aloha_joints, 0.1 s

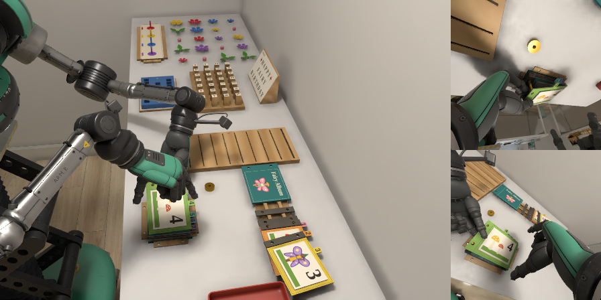R joints 51 64 -45 133 46 -82 56, 458 -194 117, -1 1 -100, 100 4 -1, 71, tips 16 -12 123, 15 105 124, 6 44 74, -10 40 66, -21 39 59. L joints 50 13 -44 79 81 -91 112, 453 -90 50, -42 -90 -14, 1 -16 99, 0, tips 16 -35 125, 25 -51 125, 7 -49 123, -11 -43 56, -22 -42 51. Torso joints 223. Base. Camera 503 -804 719, 10 78 -62, 99 -11 2
[0.871, 0.235, -0.776, 1.385, 1.411, -1.584, 1.963, 0.00, 0.016, -0.035, 0.125, 0.025, -0.051, 0.125, 0.007, -0.049, 0.123, -0.011, -0.043, 0.056, -0.022, -0.042, 0.051, 0.885, 1.125, -0.779, 2.319, 0.810, -1.423, 0.975, 0.74, 0.016, -0.012, 0.123, 0.015, 0.105, 0.124, 0.006, 0.044, 0.074, -0.010, 0.040, 0.066, -0.021, 0.039, 0.059, 0.223, 0.000, 0.000, 0.000]

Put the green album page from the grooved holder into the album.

[0.871, 0.235, -0.773, 1.383, 1.414, -1.583, 1.960, 0.06, 0.016, -0.032, 0.124, 0.024, -0.057, 0.125, 0.008, -0.056, 0.123, -0.011, -0.042, 0.057, -0.022, -0.042, 0.051, 0.884, 1.125, -0.780, 2.317, 0.810, -1.422, 0.974, 0.74, 0.016, -0.012, 0.123, 0.015, 0.106, 0.124, 0.006, 0.043, 0.073, -0.010, 0.040, 0.065, -0.021, 0.039, 0.059, 0.223, 0.000, 0.000, 0.000]
